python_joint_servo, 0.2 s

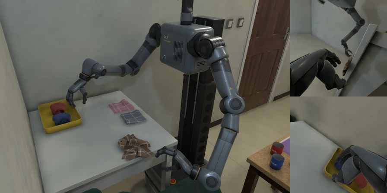R joints 27 21 -22 94 17 -74 31, 653 -150 907, 0 10 -99, 100 5 1, 42, tips 17 18 123, 26 76 125, 6 76 125, -15 76 121. L joints -1 43 -26 46 -13 92 20, 431 356 788, 65 -65 -40, 1 54 -84, 52, tips 17 -12 124, 27 -81 125, 6 -81 125, -16 -81 121. Torso joints 685. Base. Camera 861 925 1477, -46 -76 -46, -86 51 0
right.servo_j([0.463, 0.361, -0.391, 1.649, 0.296, -1.284, 0.539])
right.gripper.move(0.042)
right.move_thumb(0.017, 0.018, 0.123)
right.move_index(0.026, 0.076, 0.125)
right.move_middle(0.006, 0.076, 0.125)
right.move_ring(-0.015, 0.076, 0.121)
left.servo_j([-0.024, 0.743, -0.450, 0.796, -0.222, 1.598, 0.356])
left.gripper.move(0.052)
left.move_thumb(0.017, -0.012, 0.124)
left.move_index(0.027, -0.081, 0.125)
left.move_middle(0.006, -0.081, 0.125)
left.move_ring(-0.016, -0.081, 0.121)
torso.move(0.685)
base.move(0.000, 0.000, 0.000)

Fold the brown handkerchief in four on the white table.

right.move_thumb(0.016, 0.017, 0.123)
right.move_middle(0.006, 0.075, 0.125)
left.servo_j([-0.042, 0.735, -0.446, 0.857, -0.236, 1.543, 0.352])
left.move_thumb(0.017, -0.013, 0.124)
left.move_index(0.027, -0.081, 0.124)
left.move_middle(0.006, -0.080, 0.124)
